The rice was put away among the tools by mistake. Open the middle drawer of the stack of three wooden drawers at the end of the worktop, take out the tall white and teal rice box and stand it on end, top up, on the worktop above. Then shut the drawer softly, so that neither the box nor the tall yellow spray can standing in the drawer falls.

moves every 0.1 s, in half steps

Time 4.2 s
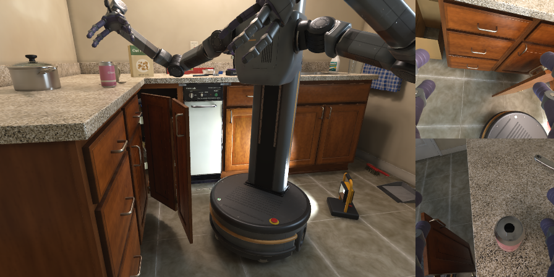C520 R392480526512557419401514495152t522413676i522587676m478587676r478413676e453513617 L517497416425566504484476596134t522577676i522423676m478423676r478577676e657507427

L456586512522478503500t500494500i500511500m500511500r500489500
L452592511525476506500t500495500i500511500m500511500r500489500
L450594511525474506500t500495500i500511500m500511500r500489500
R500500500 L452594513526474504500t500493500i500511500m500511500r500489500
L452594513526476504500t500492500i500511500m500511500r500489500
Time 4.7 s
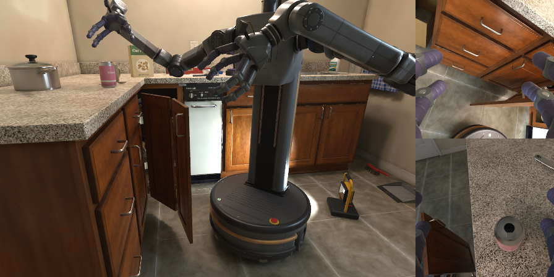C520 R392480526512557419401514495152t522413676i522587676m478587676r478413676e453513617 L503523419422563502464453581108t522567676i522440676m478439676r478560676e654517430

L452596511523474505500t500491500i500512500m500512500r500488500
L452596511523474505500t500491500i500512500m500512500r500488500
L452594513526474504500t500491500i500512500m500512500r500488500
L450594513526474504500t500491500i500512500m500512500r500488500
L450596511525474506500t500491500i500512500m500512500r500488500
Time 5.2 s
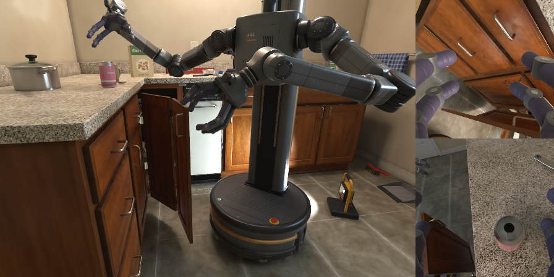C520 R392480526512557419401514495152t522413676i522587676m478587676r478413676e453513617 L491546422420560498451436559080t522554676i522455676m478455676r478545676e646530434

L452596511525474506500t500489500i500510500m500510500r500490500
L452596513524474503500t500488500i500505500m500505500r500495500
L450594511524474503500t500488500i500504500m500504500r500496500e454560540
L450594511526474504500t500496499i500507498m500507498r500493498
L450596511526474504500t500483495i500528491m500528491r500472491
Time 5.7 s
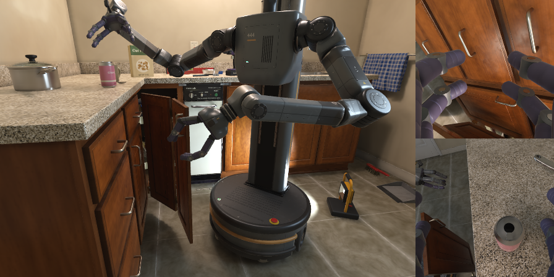C520 R392480526512557419401514495152t522413676i522587676m478587676r478413676e453513617 L475576426419558493442422525050t522537676i522468676m478468676r478532676e634546444

L450596509524474503500t500496499i500504499m500504499r500496499
L448594509522476503500t500484496i500516495m500516495r500484495
L447592507520478503500t500504502i500485504m500485504r500515504
L445594504518482502500
L443590502514484502500t500508503i500485504m500485504r500515504
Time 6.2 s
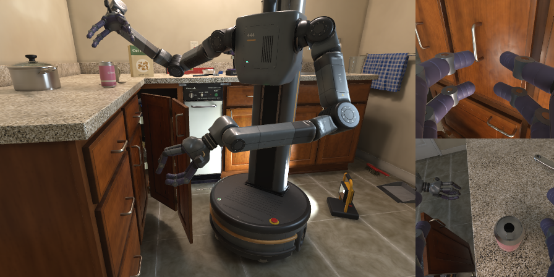C520 R392480526512557419401514495152t522413676i522587676m478587676r478413676e453513617 L460602428419557488443418496036t522529675i522474674m478474674r478526674e618557455

L442580496508490501500
L447570493
L461550493500498500500
L477530495
L489512494
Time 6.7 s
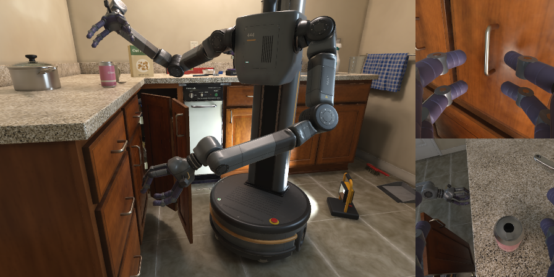C520 R392480526512557419401514495152t522413676i522587676m478587676r478413676e453513617 L448618427419557487443418490046t522533676i522468676m478468676r478532676e603558458

hold
hold
hold
L492506499
L482516498
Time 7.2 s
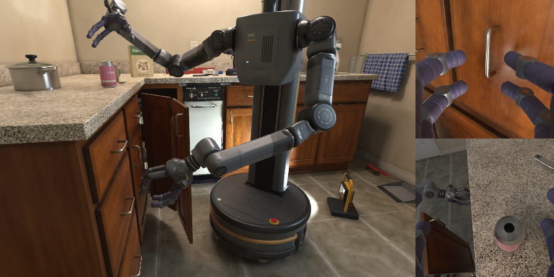C520 R392480526512557419401514495152t522413676i522587676m478587676r478413676e453513617 L446620426419557487443418490046t522533676i522468676m478468676r478532676e601558458

L466528495
L450538493
L450544493
L459542492
L471540494
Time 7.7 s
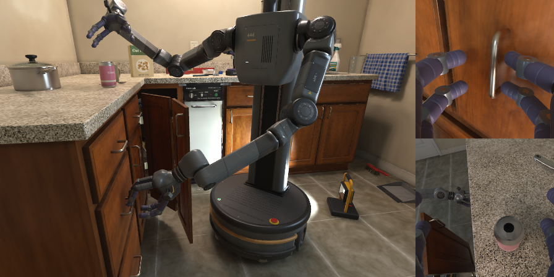C520 R392480526512557419401514495152t522413676i522587676m478587676r478413676e453513617 L435631425419558487443418490046t522533676i522468676m478468676r478532676e585554459

L480540495
L488534496
L494528499
L504516501
L516508502
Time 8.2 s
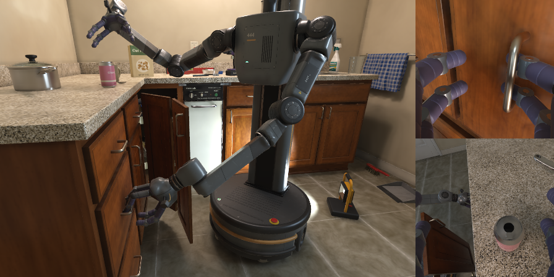C520 R392480526512557419401514495152t522413676i522587676m478587676r478413676e453513617 L433637424419557487443418491049t522536677i522468676m478468676r478532676e575553466

L530504504
L544504506t500495499
L565506509500500498500t500491498i500506499m500506499r500491498
L587508514t500480495i500519495m500519495r500474493
L609514517t500464489i500536486m500536486r500451482
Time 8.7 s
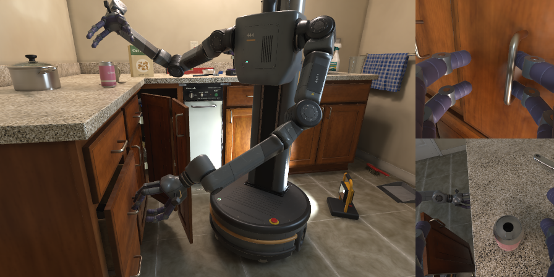C520 R392481526513557419401515495152t522413676i522587676m478587676r478413676e453513617 L444635426420558486443418491040t522538676i522479673m478479673r478537677e589555459

L625514519503500496500t500451480i500548473m500548473r500434467
L624514521t500462483i500535479m500535479r500450473
L612504524502502498500t500479492i500517493m500522490r500472487
L600500520t500486496i500510498m500516495r500480493
L604500521502500498500t500491499i500504502m500510499r500487497
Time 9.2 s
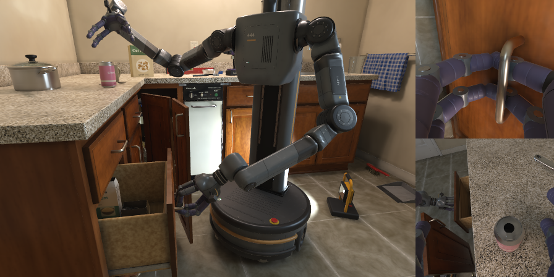C520 R392480526512557419401515495152t522413676i522587676m478587676r478413676e453514617 L476637431421560486441420491000t522513671i522501666m478495668r478508670e622560460

L612502522503500496500t500494499i500499503m500506500r500492498
R502498498 L614502522t500517505i500471510m500477507r500521505
L614502522500500498500t500525504i500468508m500473506r500524504
L610500521500500498500t500527504i500472506
L602496520t500523502
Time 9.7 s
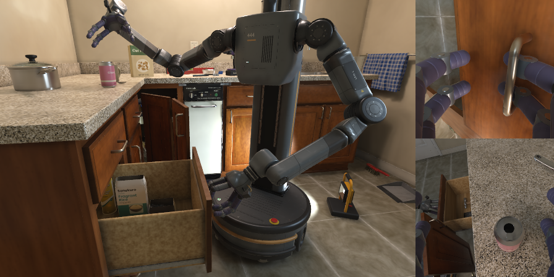C520 R392480526512557419401515495152t522413676i522587676m478587676r478413676e453513617 L506637436423563487438422490047t522537676i522470676m478470676r478530675e650553463

L597498517500500500500t500515501
L589500516502500498500t500505500r500499500
L579498515502502498500t500494500
L561500513t500491500r500496499
L543500508t500490499r500496499
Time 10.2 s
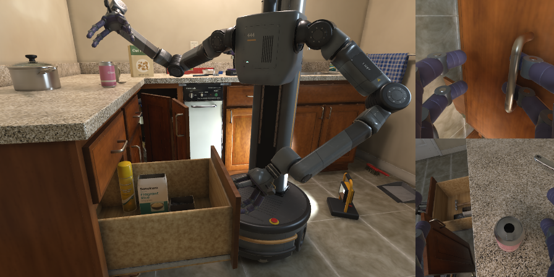C520 R392480526512557419401514495152t522413676i522587676m478587676r478413676e453513617 L526637439424564487437423490053t522540677i522468676m478467676r478534676e666540460

L527498506500500500500t500493499
L518500504t500495499r500499500
Lt500496500r500501500
L502500500
hold
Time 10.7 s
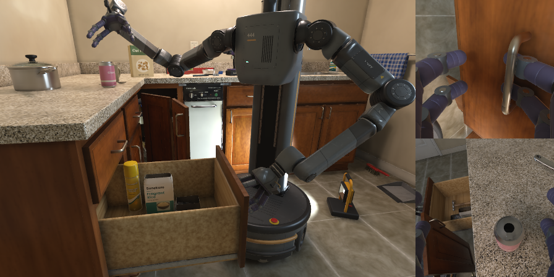C520 R392480526512557419401514495152t522413676i522587676m478587676r478413676e453513617 L530637440424564487437423490045t522532676i522468676m478467676r478533676e669537459

hold
L506490501t500503500i500496500m500496500r500504500
L512478502t500509500i500492500m500492500r500508500
L518462504t500510500
L519446507498502498500t500507500i500495500
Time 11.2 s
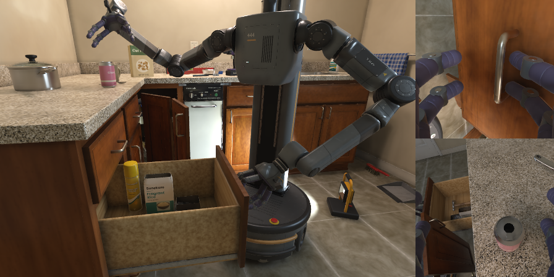C520 R392480526512557419401514495152t522413676i522587676m478587676r478413676e453513617 L533631441425564487436424490060t522540676i522461676m478461676r478539676e673535461

L515430508495506493500t500502500
L511416510493510491500e532462502
L505408511489516490500t500499500e523448477
L501406510483524490500
L495416507481528491500
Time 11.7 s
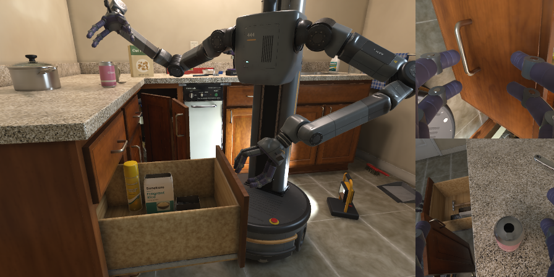C520 R392480526512557419401514495152t522413676i522587676m478587676r478413676e453513617 L535607444429570491430429509061t522541676i522460676m478460676r478540676e680522459

L491426507483530494500
L491430507482530496500
L491434507482530496500
L485440506482532496500
L479444505482532498500
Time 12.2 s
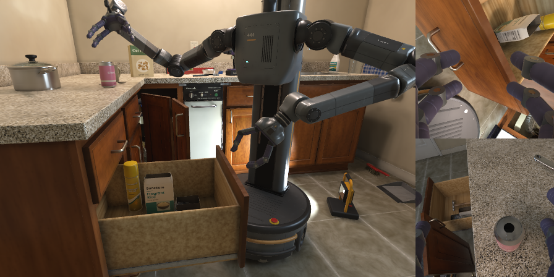C520 R392480526512557419401514495152t522413676i522587676m478587676r478413676e453513617 L532589446431572499434437541061t522541676i522460676m478460676r478540676e680511449

L473450506480530499500
L467456507480528499500
L458464508480528499500
L450472509478528499500
L442480510478526499500
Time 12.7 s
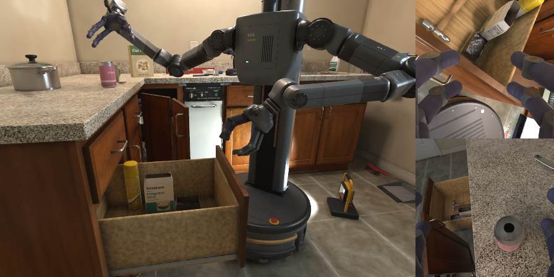C520 R392480526512557419401514495152t522413676i522587676m478587676r478413676e453513617 L521578448432574503449450570061t522541676i522460676m478460676r478540676e673519446

L436486509478526501500
L430494510477526503500
L424498512477526503500
L418504511475524503500
L414510510475524505500
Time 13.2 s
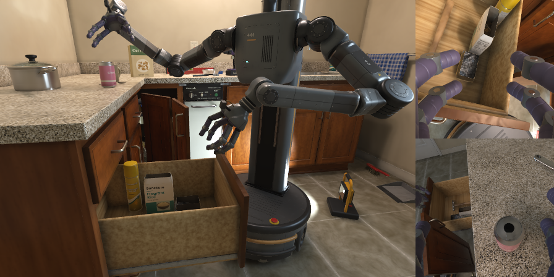C520 R392480526512557419401514495152t522413676i522587676m478587676r478413676e453513617 L502578451432573503467465588061t522541676i522460676m478460676r478540676e653537443

L410518510475524505500
L408524509475522505500
L406532507477518505500
L409540503479514505500
L411548502481512505500
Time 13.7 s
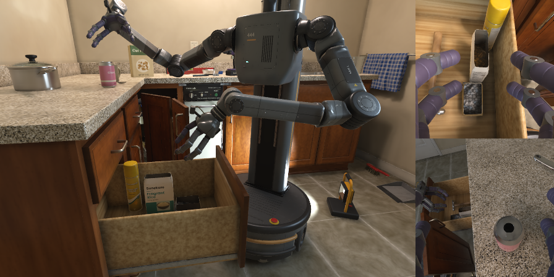C520 R392480526512557419401514495152t522413676i522587676m478587676r478413676e453513617 L473587453429571501489488599061t522541676i522460676m478460676r478540676e628546442

L415554500483508504500e425526518
L423552499485506504500
L434546499487506504500
L452532497489504505500
L472520498
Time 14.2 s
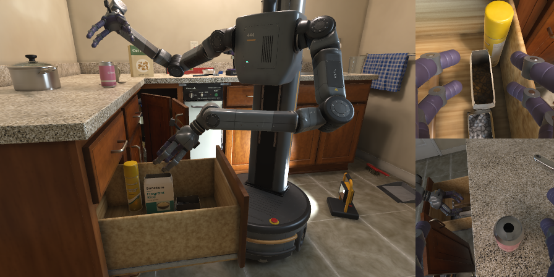C520 R392480526512557419401514495152t522413676i522587676m478587676r478413676e453513617 L454598453427569497496500600061t522541676i522460676m478460676r478540676e609551446

hold
L500504498
hold
hold
L500510500500504500500
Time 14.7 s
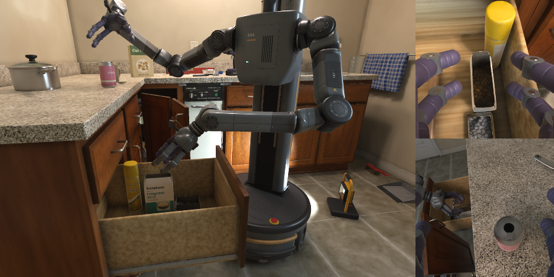C520 R392480526512557419401514495152t522413676i522587676m478587676r478413676e453513617 L454599453427568497495500600061t522541676i522460676m478460676r478540676e608551446

L498522498498506500500
L497540495500508500500
L493556495500508502500
L491564495500506502500
L488566498
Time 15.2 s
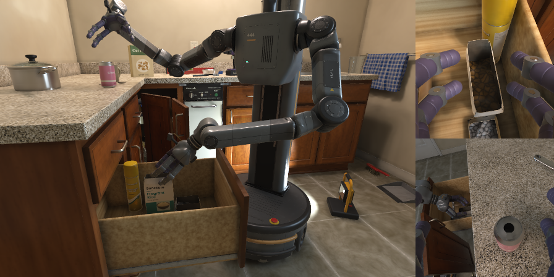C520 R392480526512557419401514495152t522413676i522587676m478587676r478413676e453513617 L452614452427568501502500600061t522541676i522460676m478460676r478540676e606551447

L488564496
L490560499e479512519
L494544497
L496526499
L498512498
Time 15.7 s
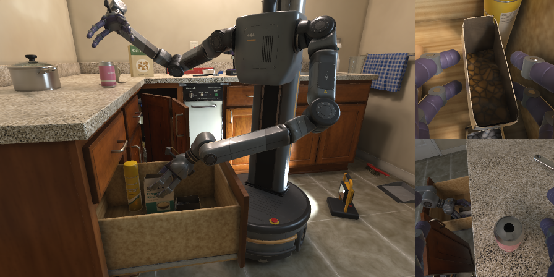C520 R392480526512557419401514495152t522413676i522587676m478587676r478413676e453513617 L450626452427568501502500600061t522540676i522460676m478460676r478540676e601553450

L500504500
hold
hold
Lt500496500i500504500m500504500r500496500
Lt500488500i500512500m500512500r500489500
Lt500488500r500488500
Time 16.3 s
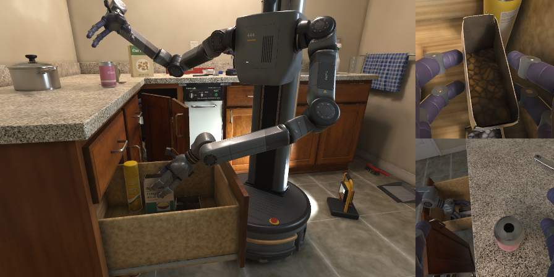C520 R392480526512557419401514495152t522413676i522587676m478587676r478413676e453513617 L450626452427568501502500600049t522533676i522465676m478466676r478535676e601553450

Lt500488500i500512500m500512500r500489500
Lt500500499i500503499m500501500r500498500
Lt500497498i500509497m500505498r500493498
Lt500493497i500515495m500511496r500487496
Lt500490497i500518495m500514495r500484495
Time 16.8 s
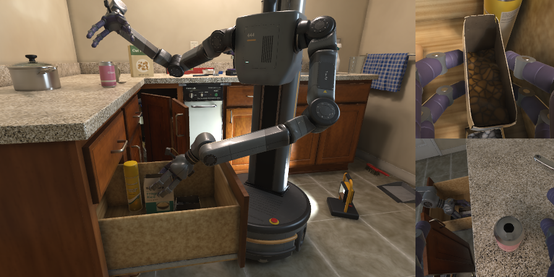C520 R392480526512557419401514495152t522413676i522587676m478587676r478413676e453513617 L449626452427568501502500600043t522529675i522466676m478470675r478533676e601553450

L500498500m500513496r500485496
L502486500
L502468500
L500438500
L502410498
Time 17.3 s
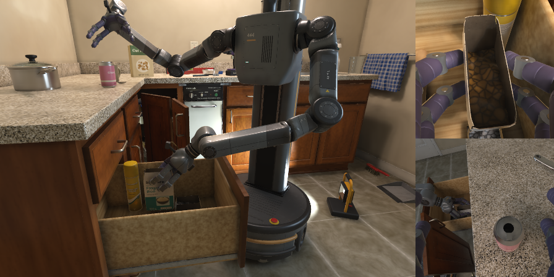C520 R392480526512557419401515495152t522413676i522587676m478587676r478413676e453513617 L450617452427568501502500600043t522529675i522467676m478470675r478533676e602552449

L502394498
L502390498
L500388498e503484480
R502500500 L500386498
L500386498
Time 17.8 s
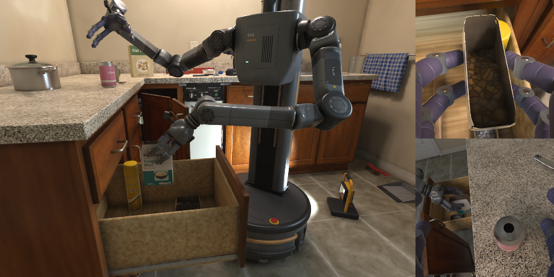C520 R392480526512557419401515495152t522413676i522587676m478587676r478413676e453513617 L450588451427568501502500600043t522529675i522467676m478470675r478533676e605547442

L500388498
L501386496
L501386496e483476479
L500388498
L500388500
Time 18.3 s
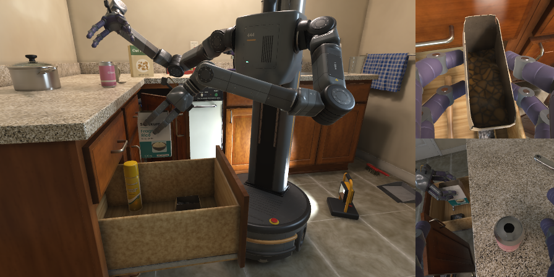C520 R392480526512557419401515495152t522413676i522587676m478587676r478413676e453514617 L450557451427568501502500600043t522529675i522467676m478470675r478533676e601540436

L500388498
L500390498
L500388498e466466481
L503388496e464466485
L503390496
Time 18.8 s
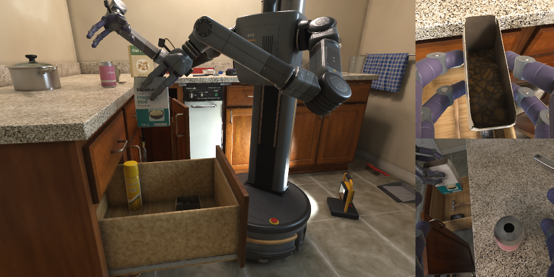C520 R392480526512557419401515495152t522413676i522587676m478587676r478413676e453514617 L450527450427568501502500600043t522529675i522467676m478470675r478533676e593531430

L500390498
L494392497
L485394494e447448493
L465400489
L445412486
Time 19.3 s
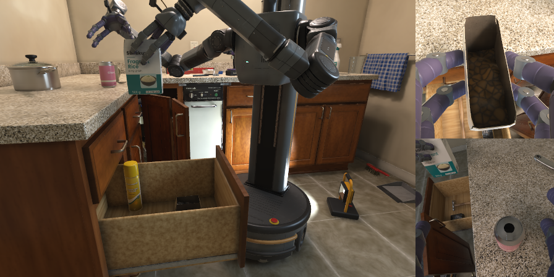C520 R392480526512557419401514495152t522413676i522587676m478587676r478413676e453514617 L444499448427568502502500600043t522529675i522467676m478471675r478533676e579516427

L426434482
L410458479
L400480476e427458534
L398492476500498502500
L396498477
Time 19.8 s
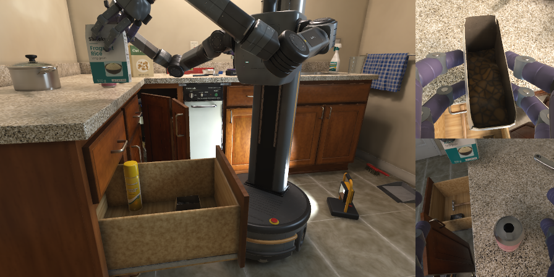C520 R392481526512557419401514495152t522413676i522587676m478587676r478413676e453514617 L418491442428569502502499600043t522529675i522467676m478471675r478533676e559501434

L398500478
L406506479
L418510482
L441510488
L467508493
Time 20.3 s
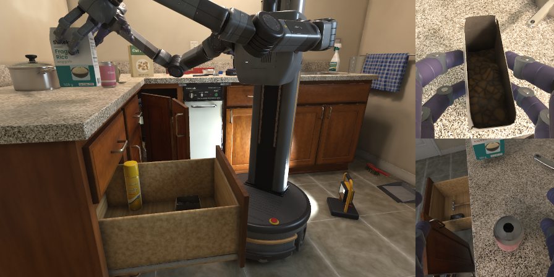C520 R392481526512557419401515495152t522413676i522587676m478587676r478413676e453514617 L395494437428569502502499600043t522529675i522467676m478470675r478533676e543486448

L487502494
hold
hold
hold
hold
hold
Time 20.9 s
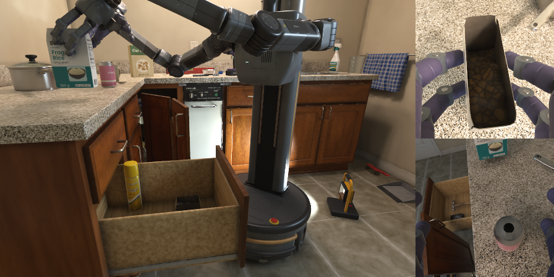C520 R392480526512557419401515495152t522413676i522587676m478587676r478413676e453514617 L394494437427568501501500600043t522529675i522467676m478470675r478533676e542485449

hold
L504494499
hold
L502494500
hold
hold
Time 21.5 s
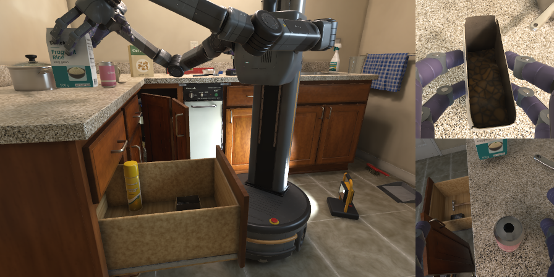C520 R392480526512557419401515495152t522413676i522587676m478587676r478413676e453514617 L394494437427568501501500600043t522529675i522467676m478470675r478533676e542485449

L504504501
L504514501
L502528500
L502534500
L502530500
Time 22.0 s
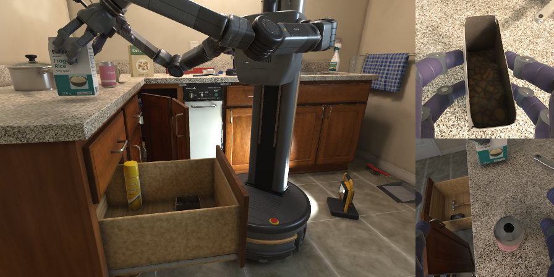C520 R392480526512557419401515495152t522413676i522587676m478587676r478413676e453514617 L394500437427568501501500600043t522529675i522467676m478470675r478533676e543489448

L502518500
L504510503
L504506501
L502502500
L502500500
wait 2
L502496500
hold
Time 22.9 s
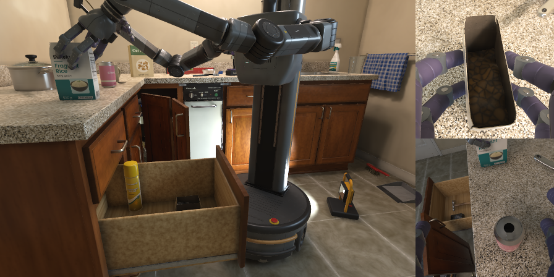C520 R392480526512557419401514495152t522413676i522587676m478587676r478413676e453514617 L394504437427568501501500600043t522529675i522467676m478471675r478533676e543491448

Lt500492498r500485496
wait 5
L502498500t500495499i500512497m500509498r500489497
Lt500498499i500503499m500503499r500497499
Lt500501500i500499500m500499500r500501500
Lt500502500i500498500m500498500r500502500
Lt500503500i500497500m500497500r500503500
Lt500505500i500496500m500495500r500504500
Lt500510500i500491500m500489500r500508500
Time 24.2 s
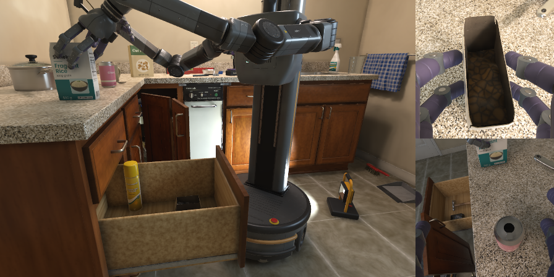C520 R392480526512557419401514495152t522413676i522587676m478587676r478413676e453514617 L395504437427568501501500600051t522533675i522463676m478466675r478536676e544491448

Lt500509500i500494500m500491500r500506500
Li500497500
hold
L504500501
L512498502t500501501
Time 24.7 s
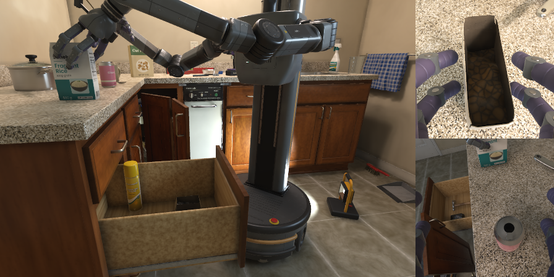C520 R392480526512557419401514495152t522413676i522587676m478587676r478413676e453514617 L395504437427568501501500600065t522542675i522457676m478458675r478542676e544492448

L526490502
L552478503
L576470508
L590470508502500498500
L598480510506496499500
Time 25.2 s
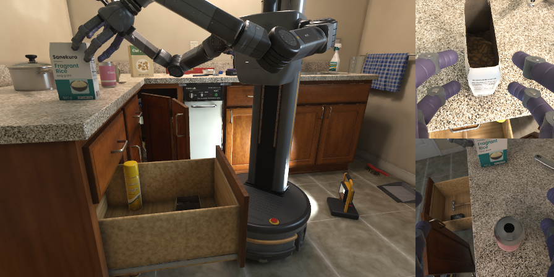C520 R392480526513557419401515495152t522413676i522587676m478587676r478413676e453514617 L411498439426568501501500600066t522543676i522457676m478458675r478542676e555499437

L600506506510492497500e570554459
L596532503515490496500e571562469
L593548501519488497500e574564476
L589554498521486497500e577564482
L587558498521486497500
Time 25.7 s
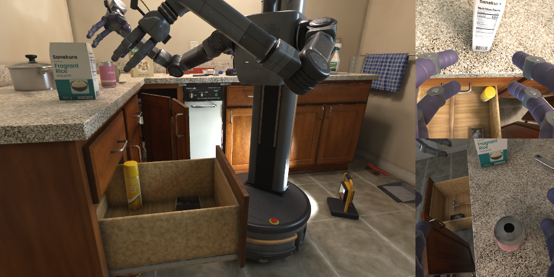C520 R392480526513557419401515495152t522413676i522587676m478587676r478413676e453514617 L437506440427568502489486599066t522543676i522457676m478458675r478542676e576516428

L587560498521486497500
L589560498521484497500
L589558498521484497500
L587558498521486497500e589550510
L587560498520486499500
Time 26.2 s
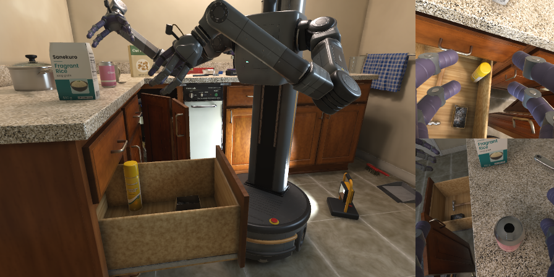C520 R392480526513557419401515495152t522413676i522587676m478587676r478413676e453514617 L462523440427569504475469592066t522543676i522457676m478458675r478542676e601531428

L587560498520484499500
L587560496519484497500
L587558498519486497500
L587558498521486497500e604520533
L587560498521484497500
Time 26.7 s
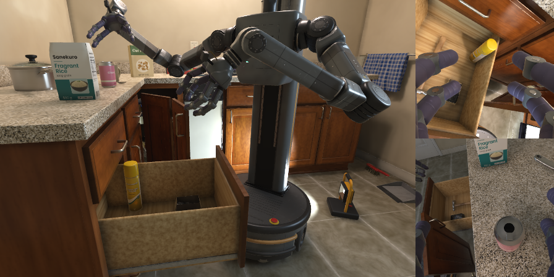C520 R392480526513557419401515495152t522413676i522587676m478587676r478413676e453514617 L486539439428569506462453580066t522543676i522457676m478458675r478542676e630539435

L587560500518484499500
L585560500518484499500
L583562499520484499500
L579562501518484499500
L574562502516482498500
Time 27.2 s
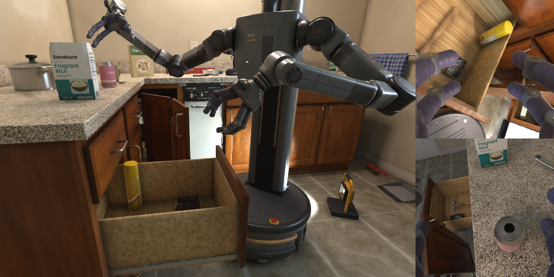C520 R392480526513557419401515495152t522413676i522587676m478587676r478413676e453514617 L510556440427568506450440562066t522543676i522457676m478458675r478542676e661533446

L568562501518482499500e579458539
L564562503516482498500
L562562505516482498500e562438521
L560564506516480498500e553430513
L558566504516478500500
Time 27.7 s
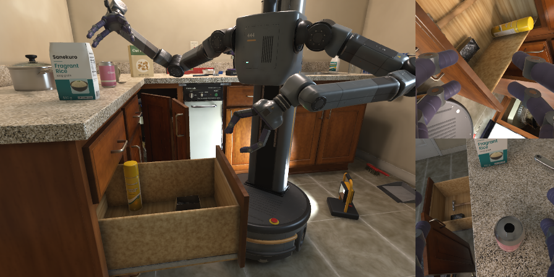C520 R392480526512557419401514495152t522413676i522587676m478587676r478413676e453514617 L528574441427568504439432541066t522543676i522457676m478458675r478542676e680517454

L556572506516476500500
L555578510516474498500
L555580510518474499500
L555586510518472500500
L547592509516470500500
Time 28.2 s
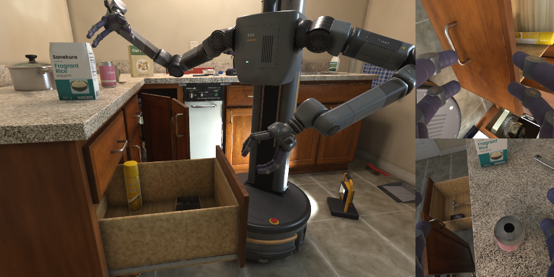C520 R392480526512557419401515495152t522413676i522587676m478587676r478413676e453514617 L543595443426568497433427513066t522543676i522457676m478458675r478542676e688509461

L537596507516472502500
L518594502511476506500
L502586500507480507500
L496562501505486505500
L498538502504492503500
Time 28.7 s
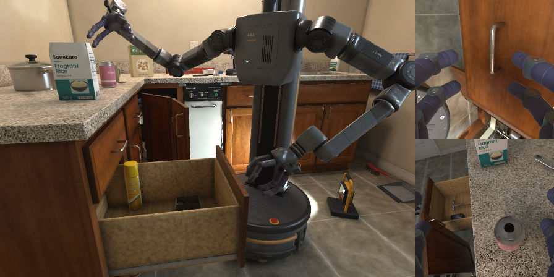C520 R392480526512557419401514495152t522413676i522587676m478587676r478413676e453513617 L547619443425565489436424491066t522543676i522457676m478458675r478542676e687523473

L500520500
L500506498500498500500
hold
hold
L494504499
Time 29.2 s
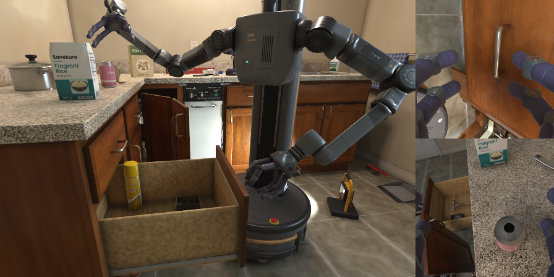C520 R392480526512557419401514495152t522413676i522587676m478587676r478413676e453514617 L547621443425564487437424489066t522543676i522457676m478458675r478542676e686525474

L484512496
L469524494
L459532492
L457536490
L461538491
